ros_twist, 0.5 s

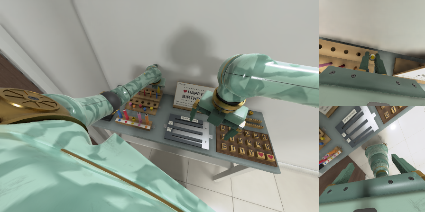R 348 25 1130, 0 0 -100, 0 -100 0, 110. L 602 422 905, 47 18 -87, 36 -93 0, 17. Base. Camera 93 45 1488, 50 36 -79, 59 -81 0

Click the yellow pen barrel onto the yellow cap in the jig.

right_twist: {linear: {x: 0.000, y: 0.000, z: 0.000}, angular: {x: 0.00, y: 0.00, z: 0.00}}
right_gripper: {position: 0.110}
left_twist: {linear: {x: 0.001, y: 0.000, z: 0.067}, angular: {x: 0.00, y: 0.00, z: 0.00}}
left_gripper: {position: 0.000}
cmd_vel: {linear: {x: 0.000, y: 0.000}, angular: {z: 0.000}}
